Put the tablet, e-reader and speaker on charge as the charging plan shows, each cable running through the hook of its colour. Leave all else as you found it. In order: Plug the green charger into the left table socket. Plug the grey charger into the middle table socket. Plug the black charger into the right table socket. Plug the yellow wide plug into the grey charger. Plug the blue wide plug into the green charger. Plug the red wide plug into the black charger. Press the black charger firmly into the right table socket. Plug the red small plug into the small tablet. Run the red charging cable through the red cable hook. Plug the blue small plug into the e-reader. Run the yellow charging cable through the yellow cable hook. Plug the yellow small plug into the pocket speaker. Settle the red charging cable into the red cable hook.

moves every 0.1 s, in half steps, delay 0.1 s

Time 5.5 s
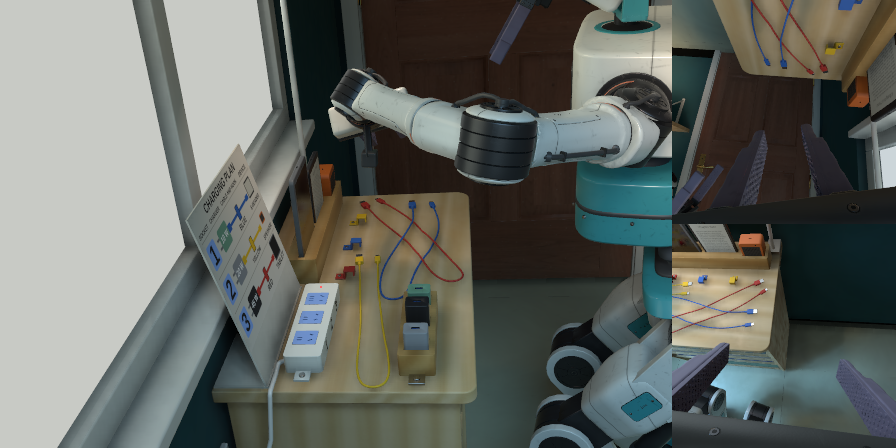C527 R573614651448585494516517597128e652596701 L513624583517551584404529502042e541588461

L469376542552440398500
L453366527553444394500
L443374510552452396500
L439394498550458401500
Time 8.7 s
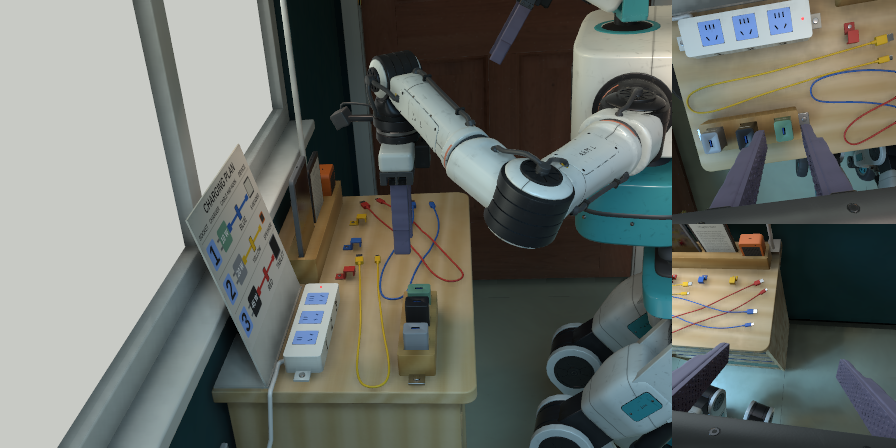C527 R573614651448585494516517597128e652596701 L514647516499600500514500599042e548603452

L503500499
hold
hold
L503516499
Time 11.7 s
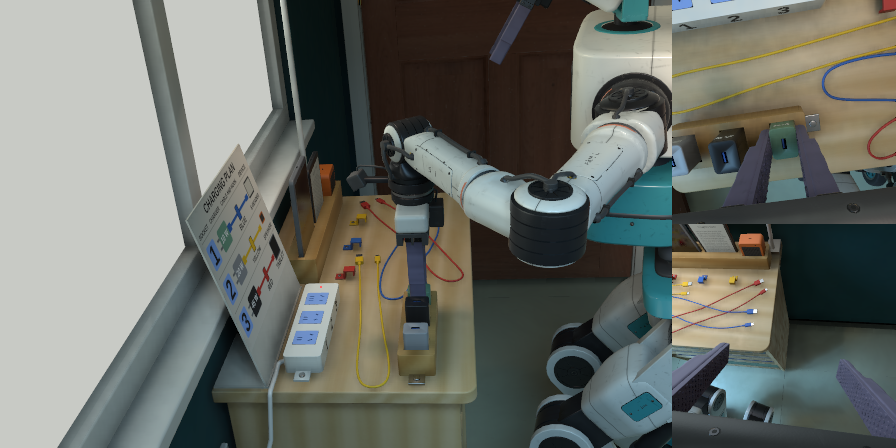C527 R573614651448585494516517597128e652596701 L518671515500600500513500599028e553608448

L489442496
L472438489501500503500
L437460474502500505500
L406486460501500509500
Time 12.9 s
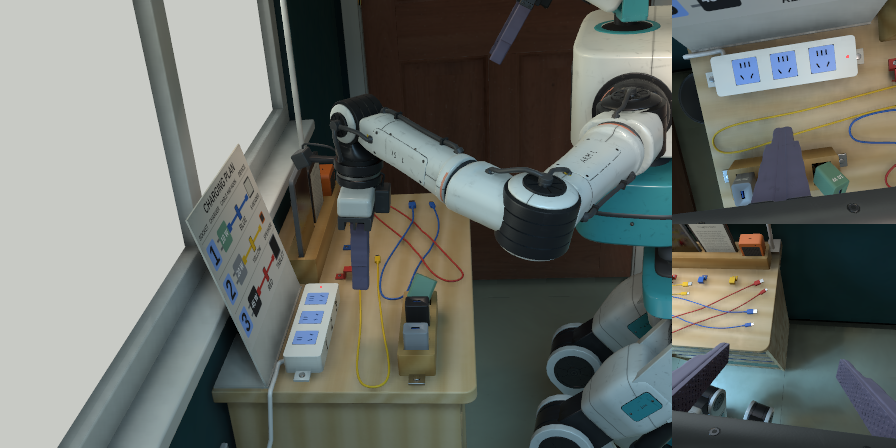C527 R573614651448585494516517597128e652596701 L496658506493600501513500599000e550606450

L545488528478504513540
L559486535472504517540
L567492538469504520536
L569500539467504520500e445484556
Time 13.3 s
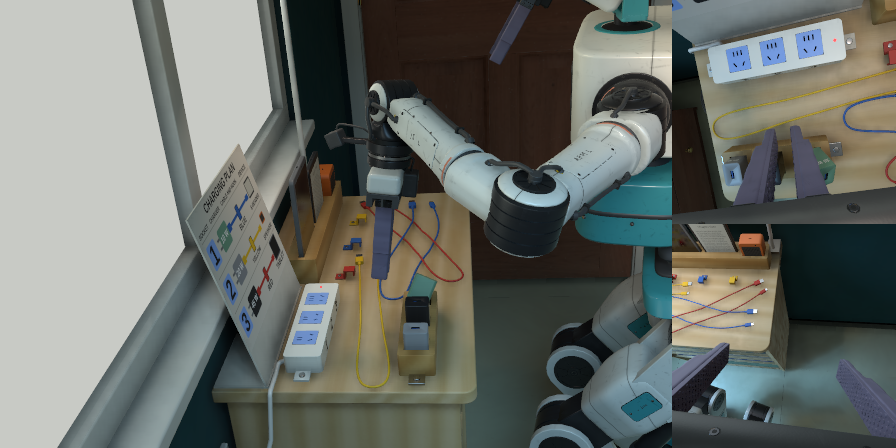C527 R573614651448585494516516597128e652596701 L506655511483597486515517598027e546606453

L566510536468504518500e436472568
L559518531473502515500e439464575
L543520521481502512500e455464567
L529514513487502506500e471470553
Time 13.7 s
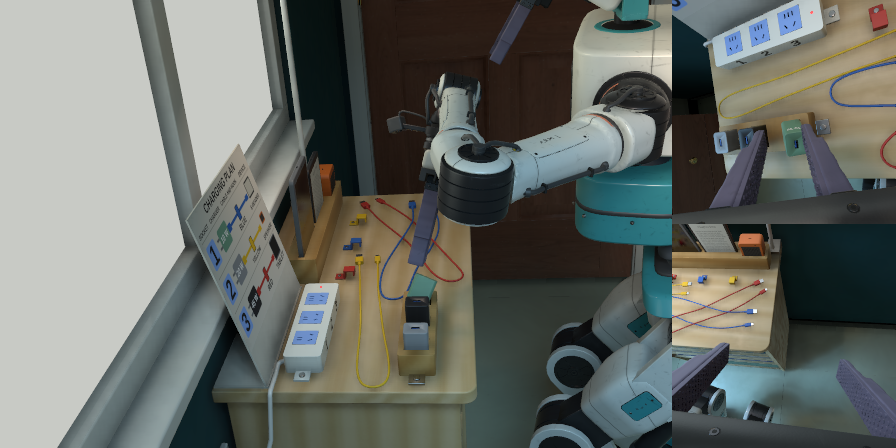C527 R573614651448585494516516597128e653596701 L520657519467588465513541590042e533601468

hold
L506502502498500499500
hold
hold
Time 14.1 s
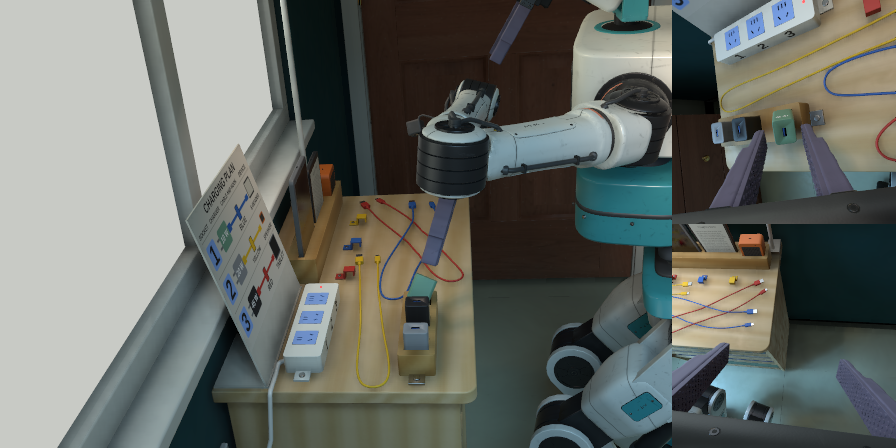C527 R573614651448585494516516597128e652596701 L524659520464584460512547587042e529597475

L495510496e505492493
L491522490e508492486
L489528485e510492485
L489530485e510490485
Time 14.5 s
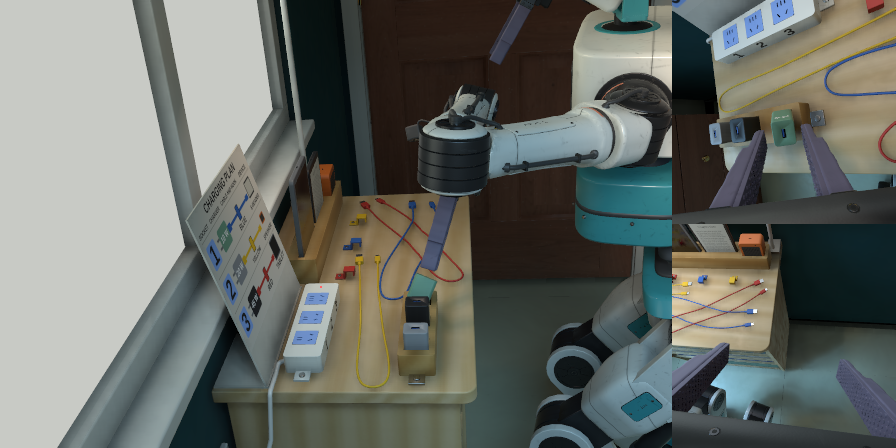C527 R573614651448585494516517597128e652596701 L523662519464584459512547587042e530596474

L490526488e508494484
L491520490e506498489
L495512496e502496494
hold
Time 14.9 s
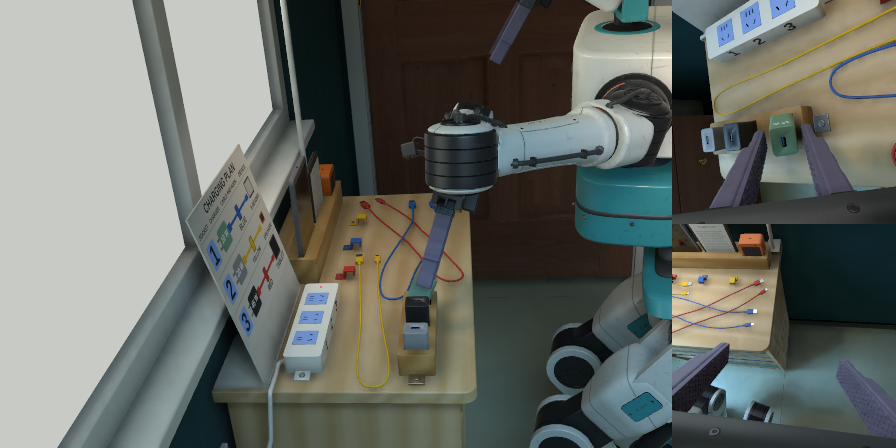C527 R573614651448585494516517597128e652597701 L521667516464584460512547587042e532595472

hold
L500500500500500500460
L500500500500500500460
L500500500500500500460e500494500
Le500492500
L500500500500500500466
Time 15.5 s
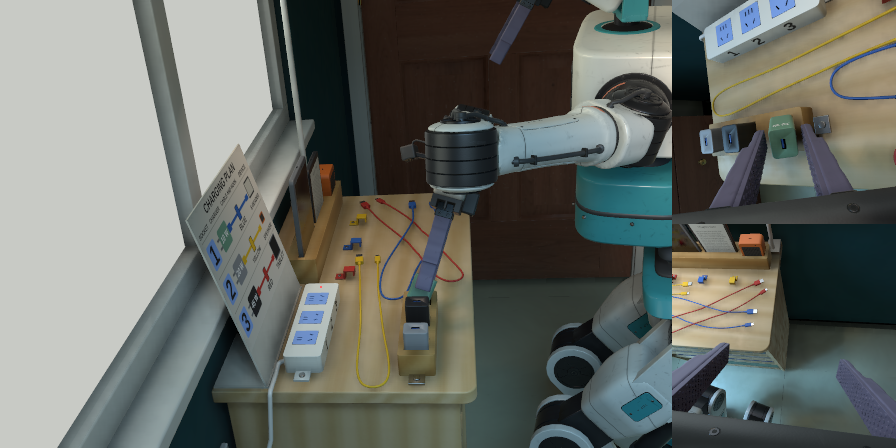C527 R573614651448585494516517597128e652596701 L520668516464584460512547587034e532594472

hold
hold
hold
L504484506
L504468512503498497500e505470498
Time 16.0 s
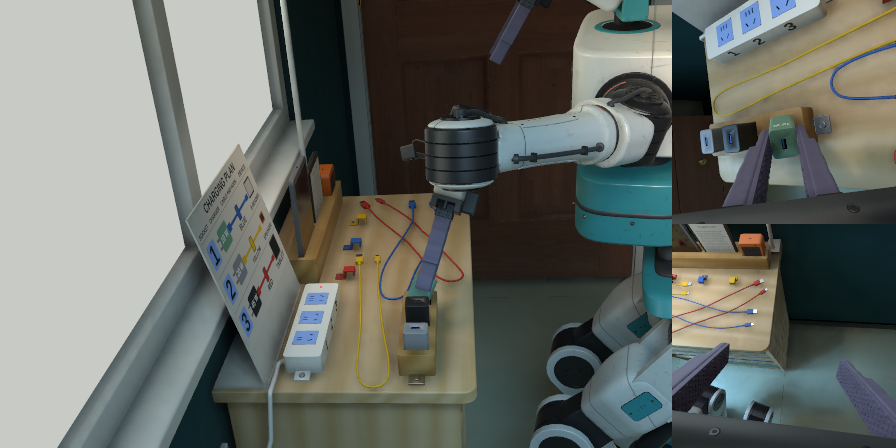C527 R573614651448585494516516597128e652596701 L521667516464584460512547587028e532593472

L485462507515496489500e532466467
L463462501524496481500
L446470490533496476500
L432478481533494476500
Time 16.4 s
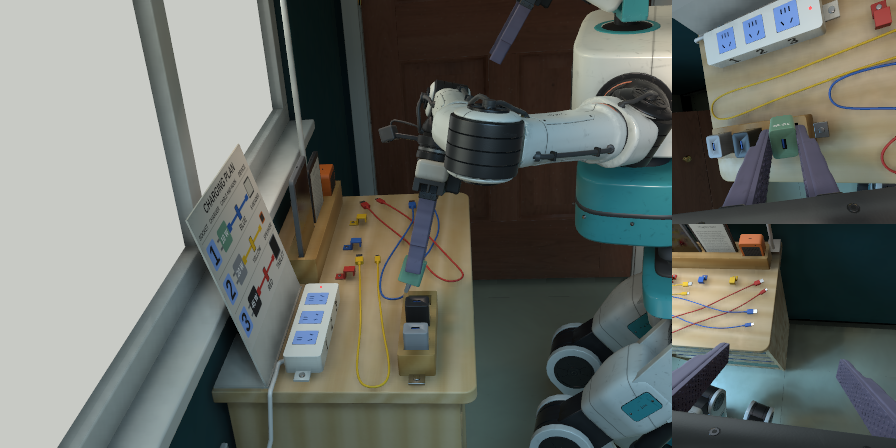C527 R573614651448585494516517597128e652596701 L516659518475592471515533593028e537589465

L420486468529494479500
L415496455523496485500
L413502448518498487500
L411506447514498490500
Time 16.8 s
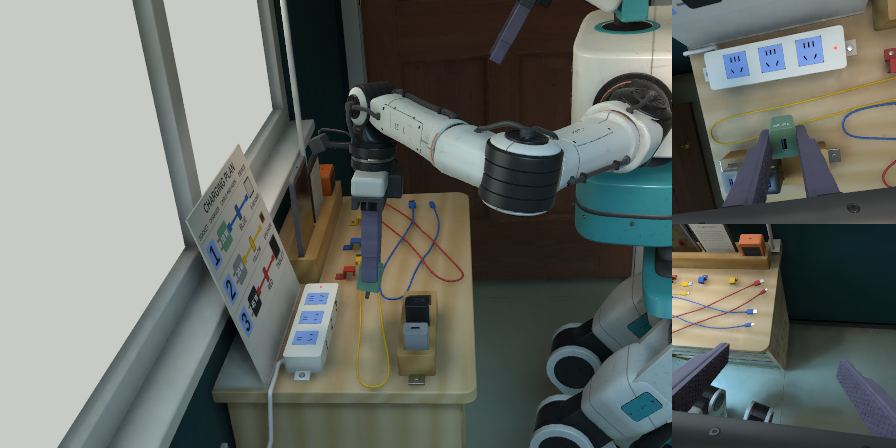C527 R573614651448585494516517597128e652596701 L498657510491599491514510598028e546594454

L412508450512498492500
L416508455508498495500
L426510470505500498500
L437514480
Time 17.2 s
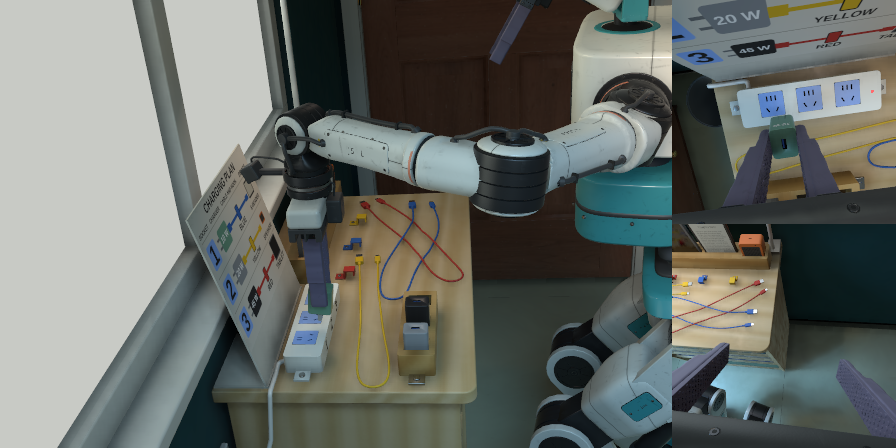C527 R573614651448585494516517597128e652596701 L479659499499600501513499599028e543595457

L459520491
L482524497
L496518500497500501500
hold
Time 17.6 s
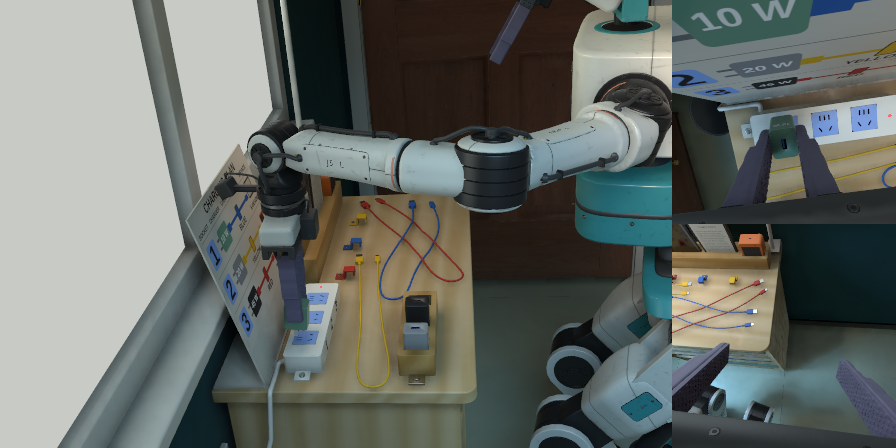C527 R573614651448585494516516597128e652596701 L471663497498600501513500599028e539596461

hold
hold
hold
L500504500
L500508500
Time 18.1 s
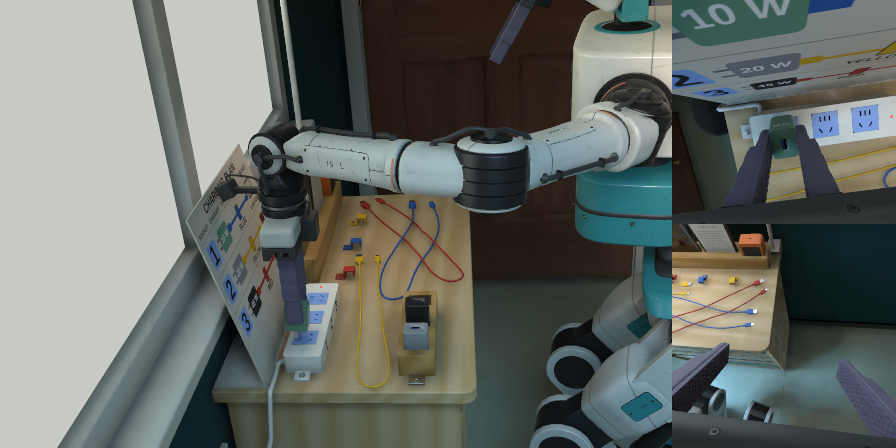C527 R573614651448585494516517597128e652596701 L471663497498600500513500599028e539596461

L502510501
L501506503
L500504504
L500504504
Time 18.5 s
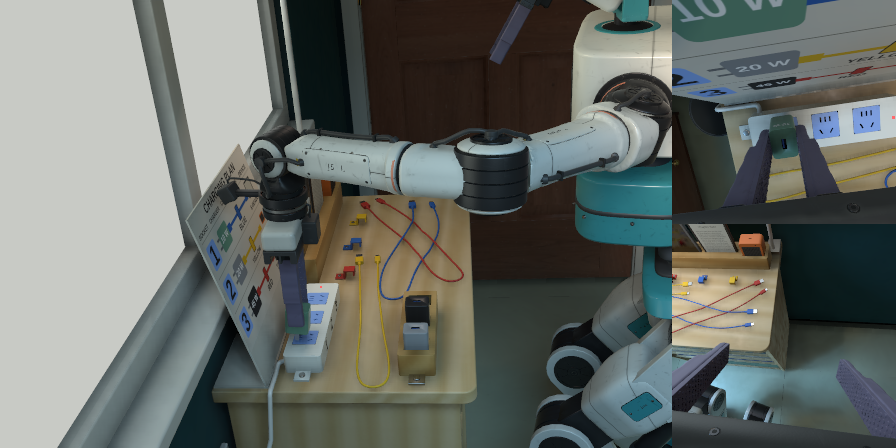C527 R574614651448585494516517597128e652596701 L472665498498600500513500599028e539597461

L500504504
L501504503
L504504500
L504506500501500498500
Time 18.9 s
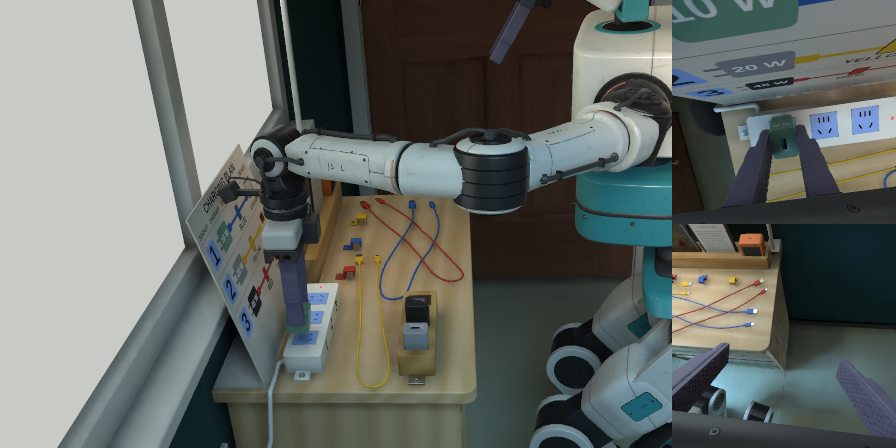C527 R574614651448585494516517597128e652596701 L472665498498600500513500599028e538597462

L505506498500500494500
L498504499499500491500
L496506500498500489500
L496508500498500489500
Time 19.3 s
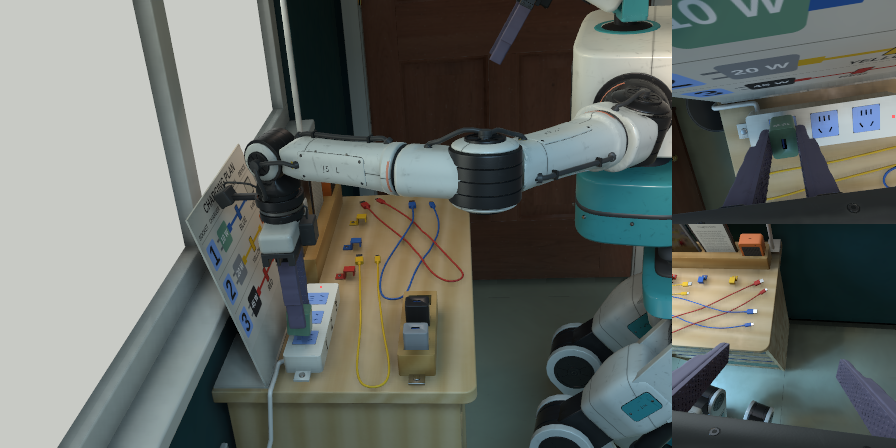C527 R574614651448585494516517597128e652596701 L472666498503600500513500599028e537597463

L496510500499500491500
L497514501
L498516499499500497500e495496509
L500514500
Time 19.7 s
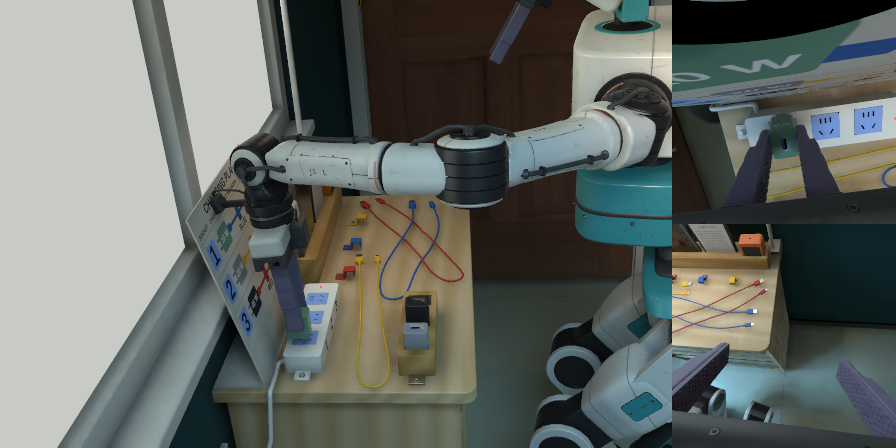C527 R574614651448585494516516597128e652596701 L471667498509600499513500599028e534597468

L500518500
L500522500
L498526499
L498526499501500498500
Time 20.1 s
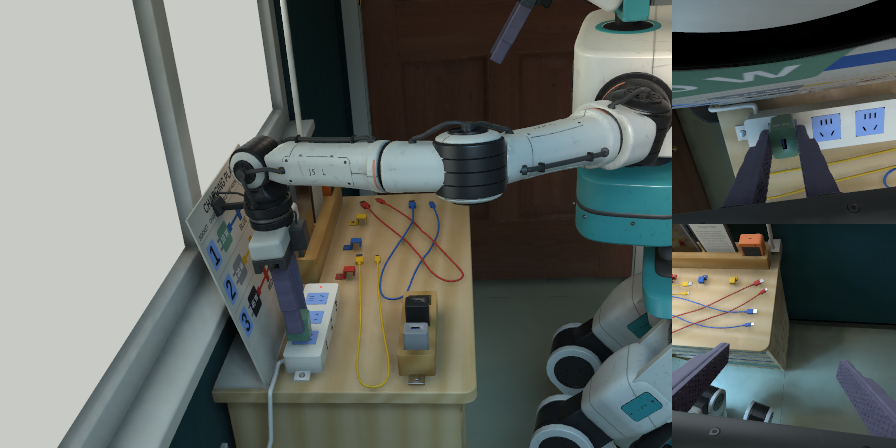C527 R574614651448585494516517597128e652596701 L471668498509600498513500599028e533597469

L500528500
L500532500
L498504499
hold
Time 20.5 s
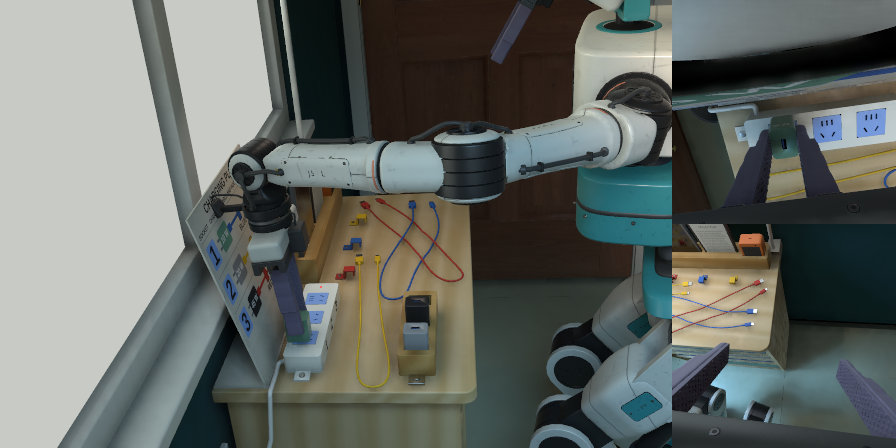C527 R574614651448585494516517597128e652596701 L471669498510599498513500599028e533597469

hold
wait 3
L500500500500500500500
hold
hold
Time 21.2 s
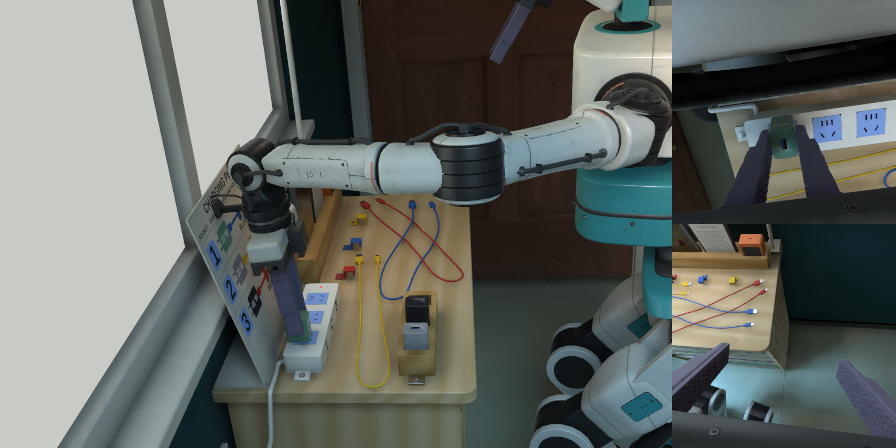C527 R573614651448585494516517597128e652596701 L471669498510599499513500599028e533597469

hold
L500500500500500500514
L500502500
L500502500499500502500
L502504501
hold
L500500500
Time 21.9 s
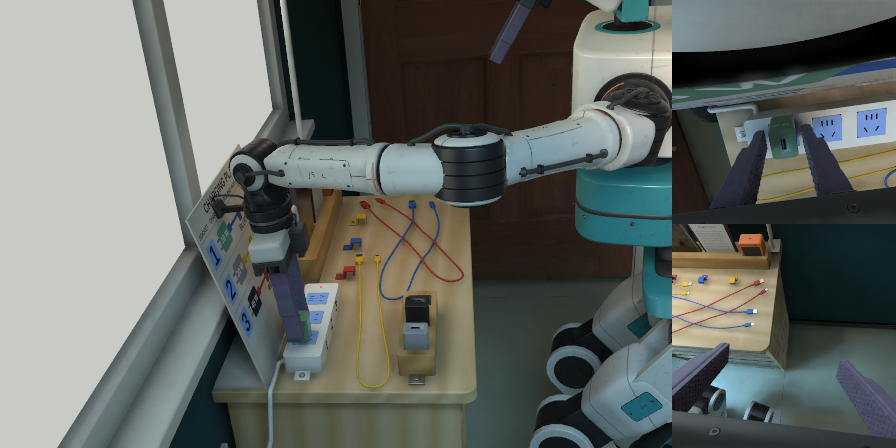C527 R573614651448585494516517597128e652596701 L471669498510600498513500599042e533597468

hold
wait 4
L503490499501500503500
L506472500502500507500
L521458495502500511500
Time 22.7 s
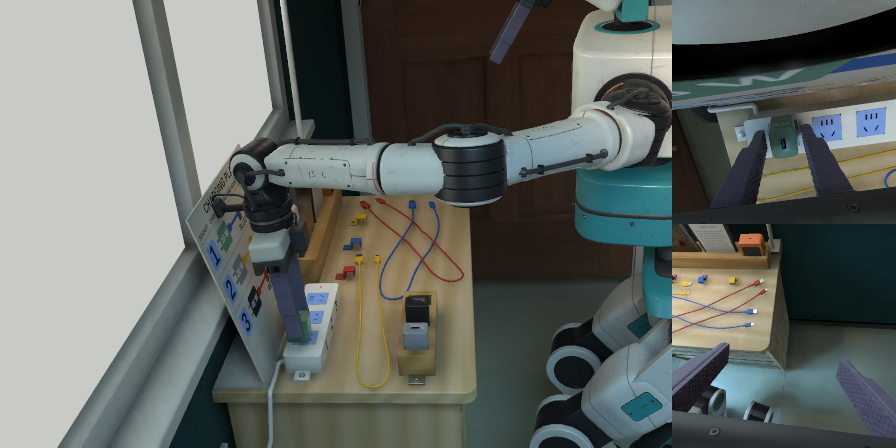C527 R573614651448585494516517597128e652596701 L471668498509600499513500599042e534597468

L539452487501500513500
L564462479501500509500
L588484471
L601498466
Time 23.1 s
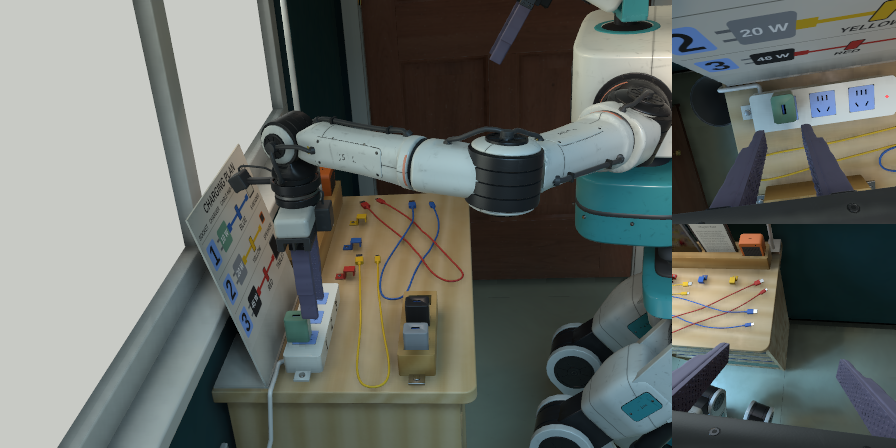C527 R573614651448585494516517597128e652596701 L480659495500600500513500599042e544596456

L605502465501500498500
L600504467
L592506473
L575506482
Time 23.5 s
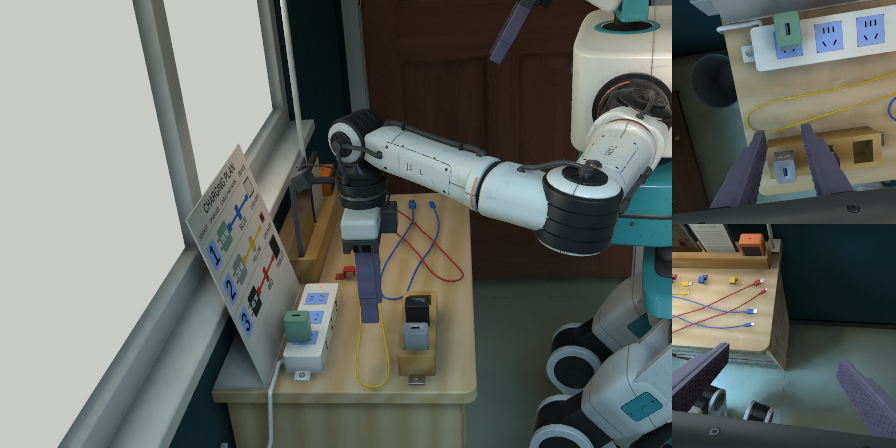C527 R573614651448585494516517597128e652596701 L502659488499600500513500599042e562603443

L553508490
L529506496
L511502498
hold
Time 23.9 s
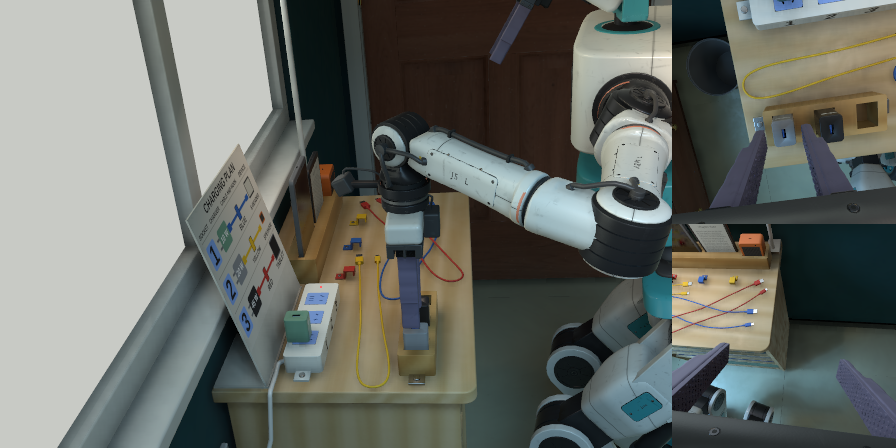C527 R573614651448585494516517597128e652596701 L514660485499600500513500599042e571608438

hold
L500504500
L500512500
L500522500
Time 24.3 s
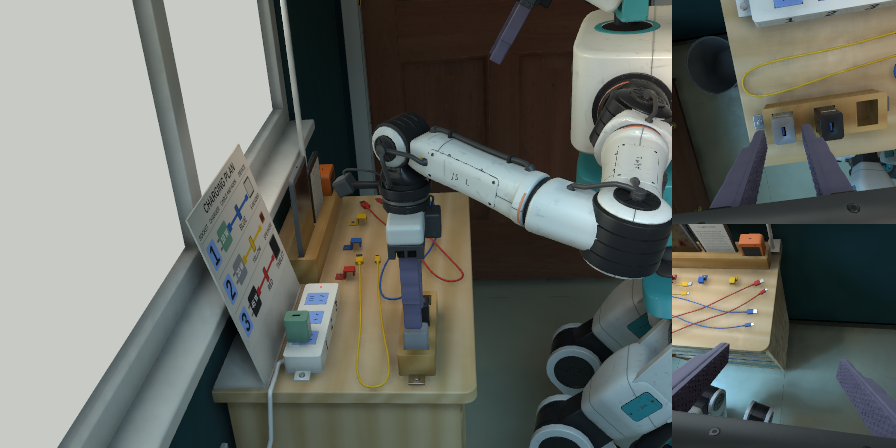C527 R573614651448585494516517597128e652596701 L515660485500600500513500599042e571608438

L500532500
L501538498
L500534500
L500524500
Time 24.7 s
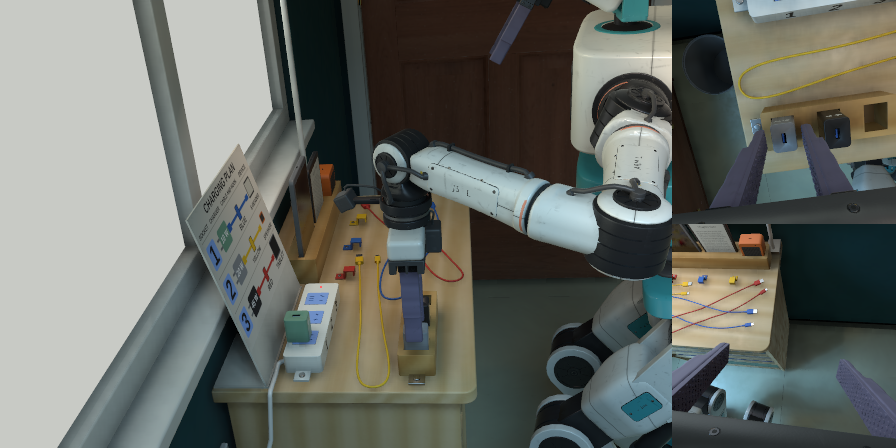C527 R573614651448585494516517597128e652596701 L515667485500600500513500599042e572608438

L500512500
hold
hold
L500498500500500500460
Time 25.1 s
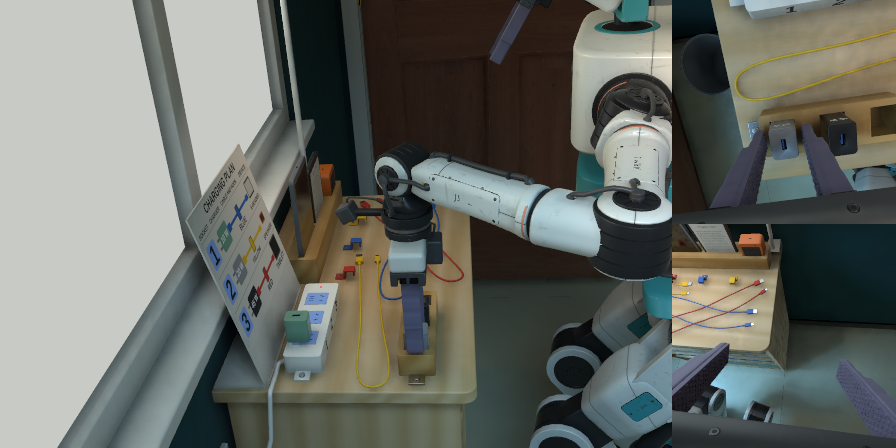C527 R573614651448585494516517597128e652596701 L515670485500600500513500599042e573608438

L500500500500500500460
L500500500500500500460
hold
L500500500500500500462
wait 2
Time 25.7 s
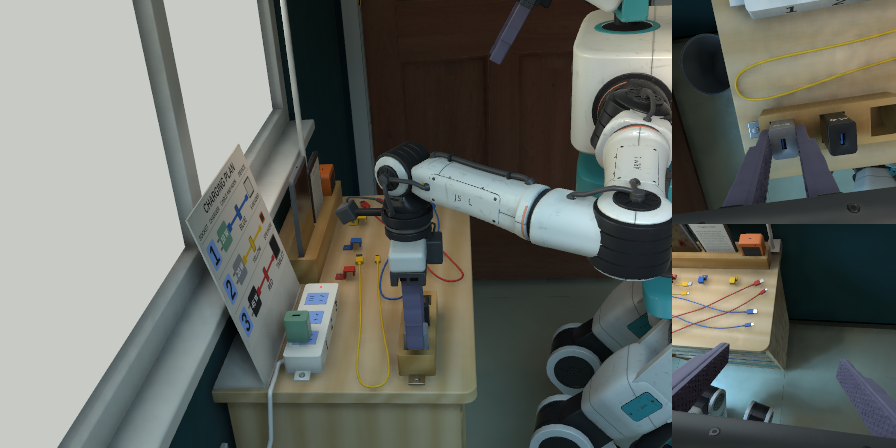C527 R573614651448585494516517597128e652596701 L515670485500600500513500599028e573608438

hold
L500480500
L497460501
L488444508
L474440518501500503500
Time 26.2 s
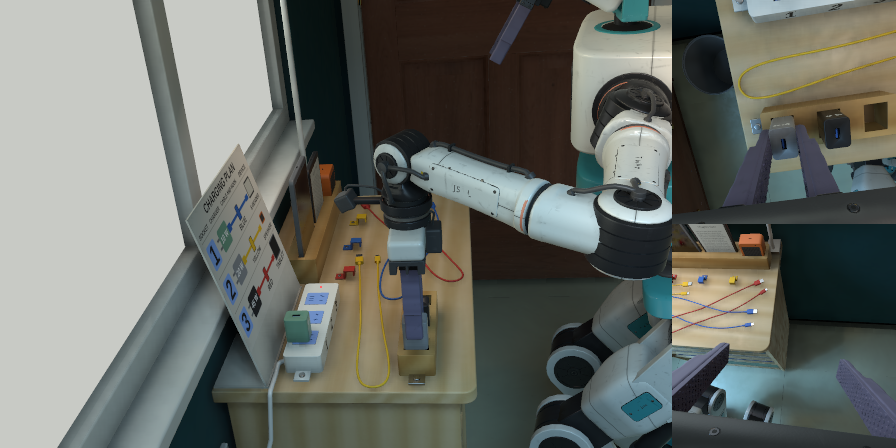C527 R574614651448585494516517597128e652596701 L514664485500600500513500599028e572608438

L445460537502500507500
L417486556501500509500
L402500566500500511500e421460545
L402502566501500513500e428460548
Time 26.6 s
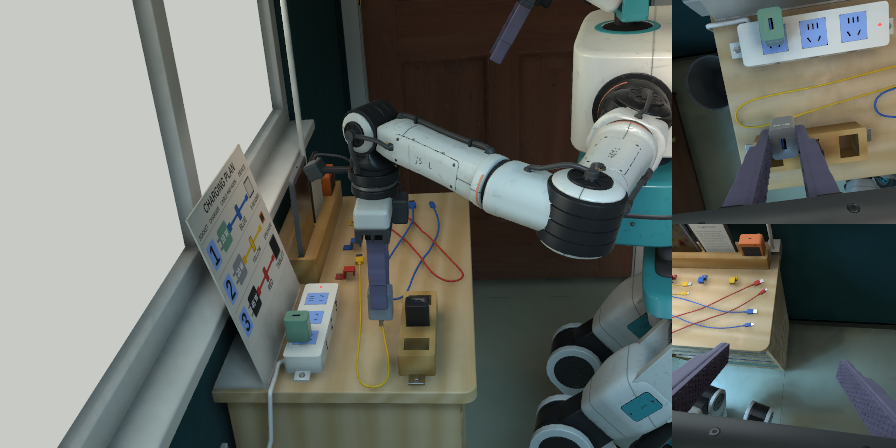C527 R573614651448585494516516597128e652596701 L500657495496600501513500599028e560603443

L406500561502500511500e436464551
L413502555503500510500e439476554
L423506544
L437514532500500504500
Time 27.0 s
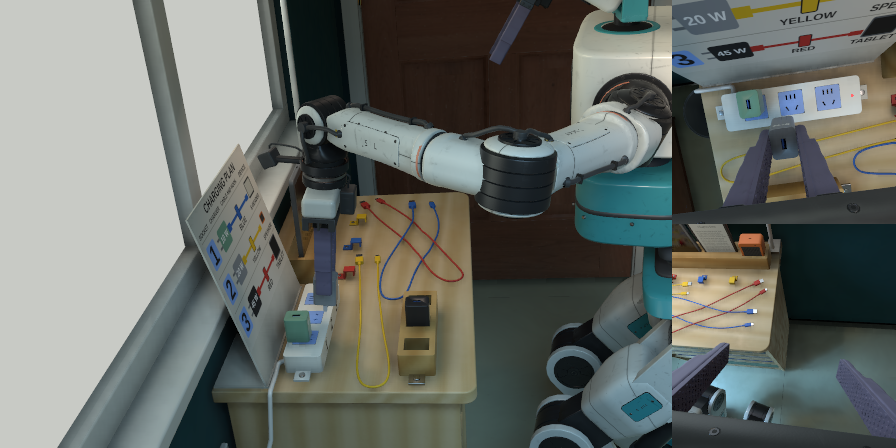C527 R573614651448585494516516597128e652596701 L480658508490599502513500599028e545595455

L459520517
L483524506
L496516500
hold
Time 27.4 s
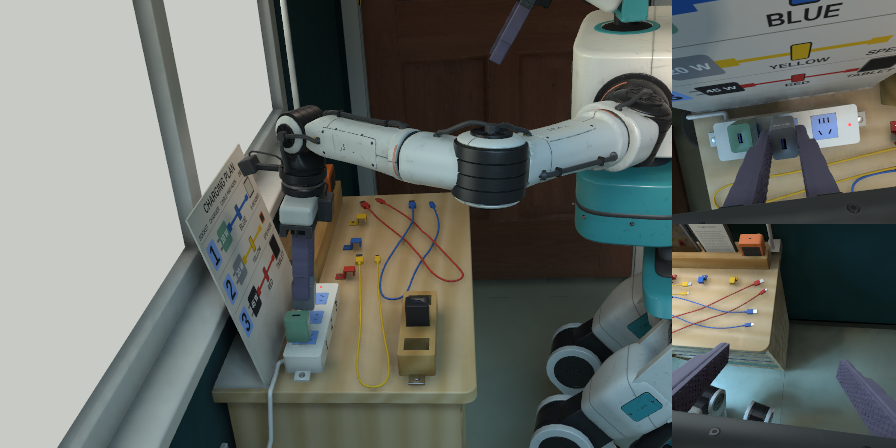C527 R573614651448585494516516597128e652596701 L473662511488599502513500599028e539595462

hold
L501502498
L501506498
L500510500
L502510501
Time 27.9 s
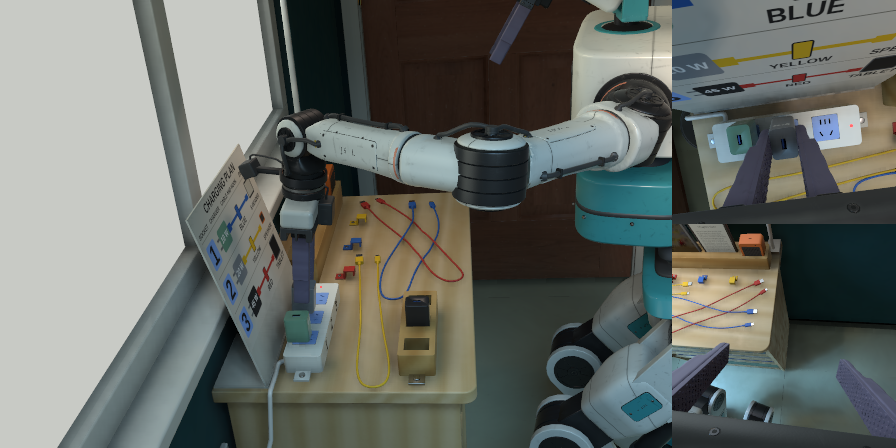C527 R573614651448585494516517597128e652596701 L473663511488599502513500599028e539595462

L501506503
L500508504
L500508506
L502508505
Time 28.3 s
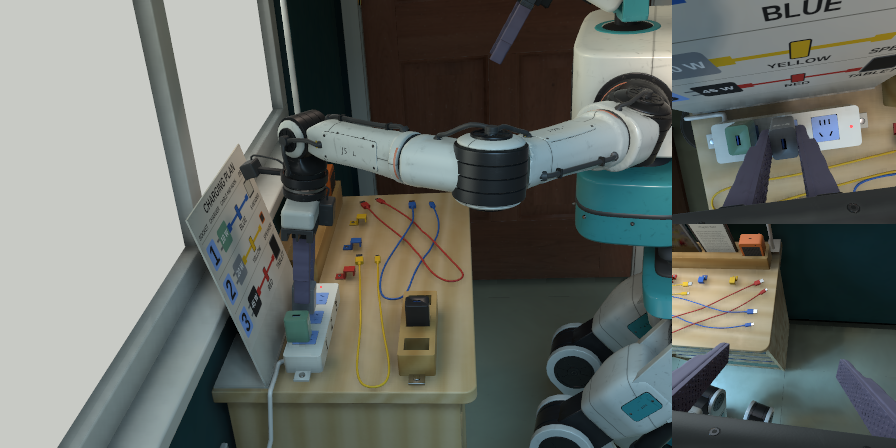C527 R574614651448585494516517597128e652596701 L473663512488599501513500599028e538596462

hold
L504508501
L506508500501502496500
L506510500500502494500
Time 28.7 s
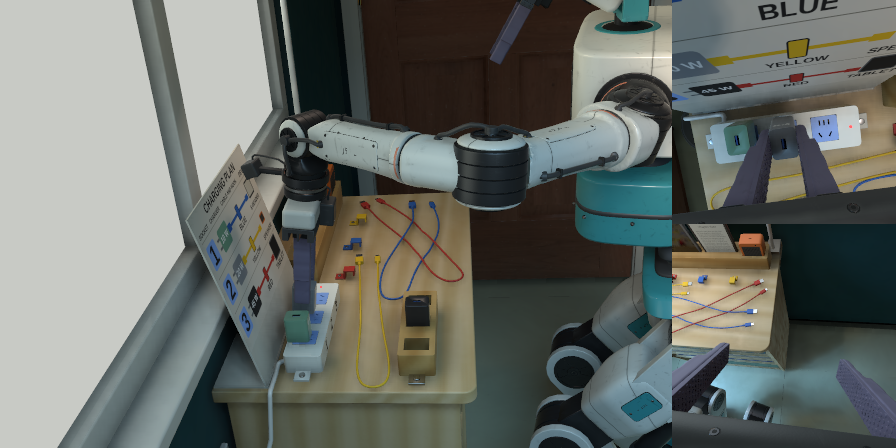C527 R574614651448585494516517597128e652596701 L473663512487599501513501599028e538596462

L503512499500500489500
L497508501501500487500
L496508500499500487500
L495512502498500489500
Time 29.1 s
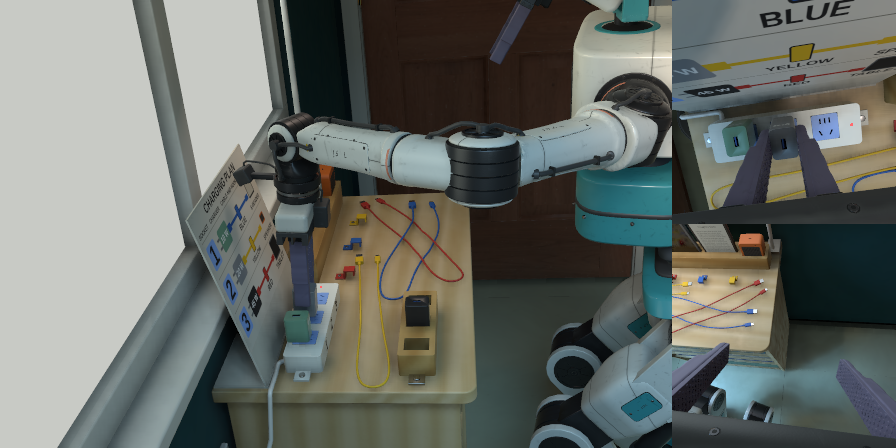C527 R574614651448585494516517597128e652596701 L473665512495600501513500599028e536596464

L497514501
L499514502
L500516500
L500520500501500498500
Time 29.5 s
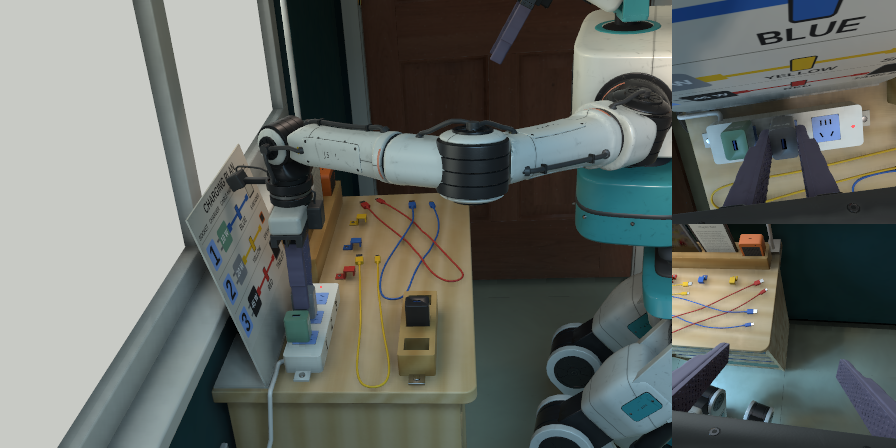C527 R574614651448585494516517597128e652596701 L473666512498600500513501599028e534596467

L500524500
L500528500
L500526500501500498500
L500530500
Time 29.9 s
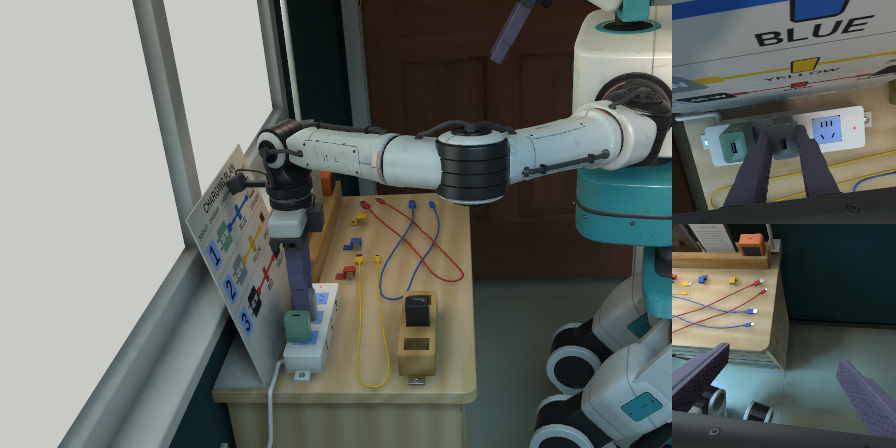C527 R574614651448585494516517597128e652596701 L473667512499600500513500599028e534596468

L500536500501500498500
L498502499500500500500
L500502500
hold
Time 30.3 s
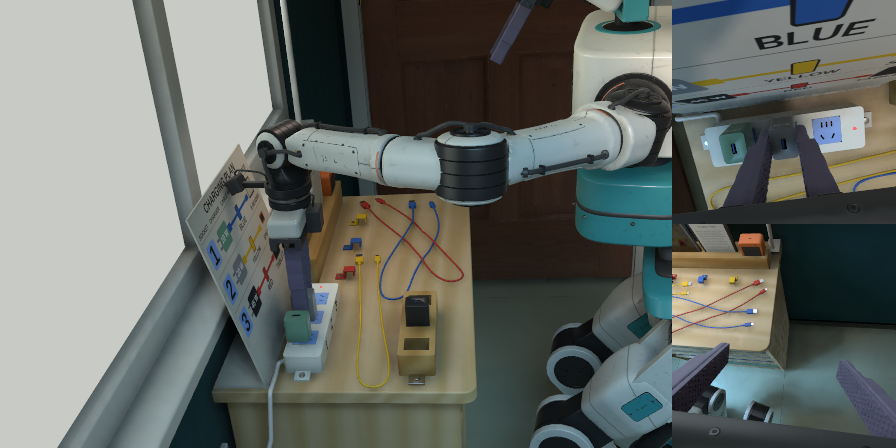C527 R573614651448585494516517597128e653597701 L472667512499600500513500599028e534597468

hold
hold
hold
L500500500
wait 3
L500500500500500500514
L500502500
L502502501
hold
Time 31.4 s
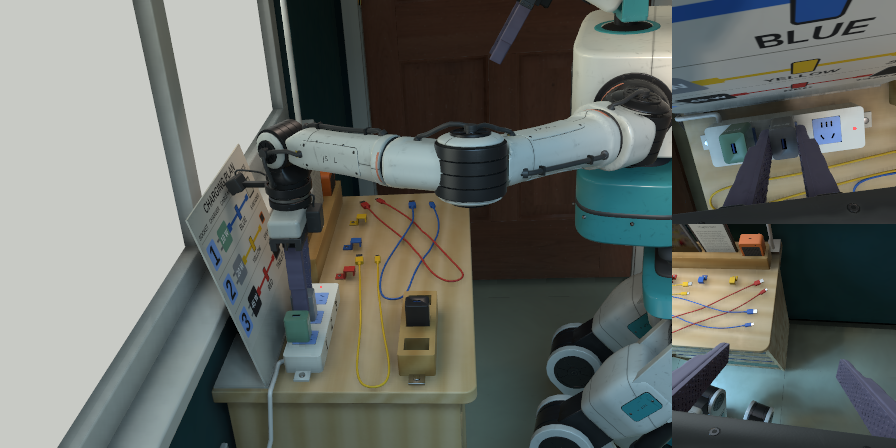C527 R573614651448585494516517597128e652596701 L472667512499600500513500599028e534597468

hold
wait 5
L500498500
L504484500
L514468497501500498500
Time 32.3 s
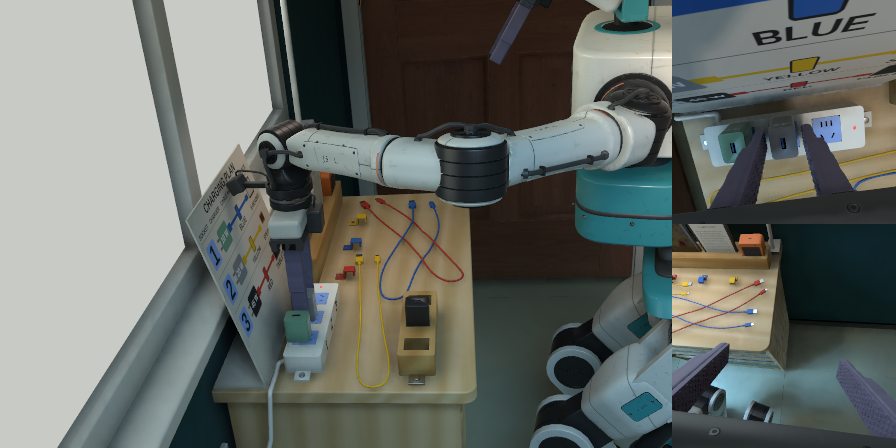C527 R573614651448585494516517597128e652596701 L473667512499600500513500599042e534597468

L535460492
L555460485
L578474476
L595492470
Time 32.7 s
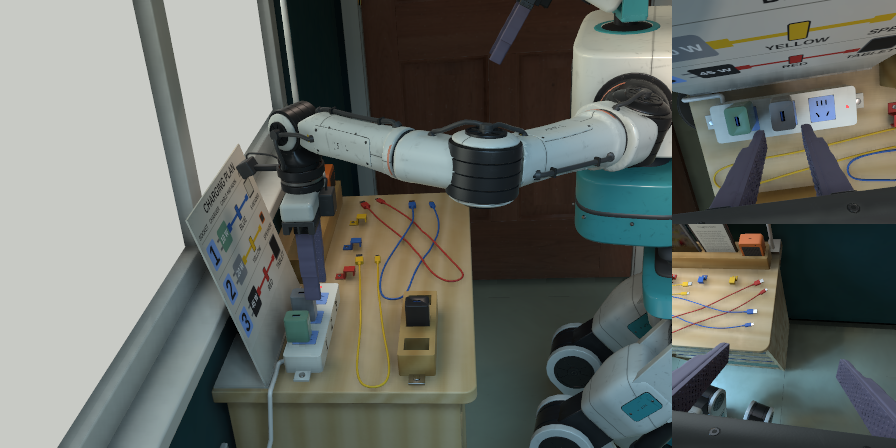C527 R573614651448585494516517597128e652596701 L480659510499600500513500599042e538595462

L602500468
L602500468
L596500472
L582500480
